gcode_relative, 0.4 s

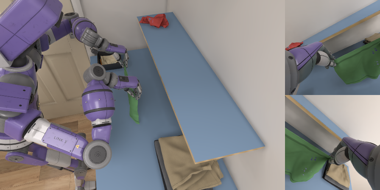R 491 -74 1058, 25 -5 -97, 97 1 25, 0, tips 13 39 125, 20 49 125, 4 47 126, -13 47 121. L 474 143 1054, 18 -15 -97, -98 -6 -17, 0, tips 16 -44 125, 23 -55 127, 3 -49 127, -13 -47 122. Base. Camera 416 -625 1700, 13 64 -76, 97 -23 -3

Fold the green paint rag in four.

T1 G91 G1 X-3.3 Y-0.9 Z-7.2 A-0.7 B0.7 C-8.0 S0.0
T2 G91 G1 X-2.9 Y-2.9 Z15.6 A1.7 B-0.3 C0.5 S0.0
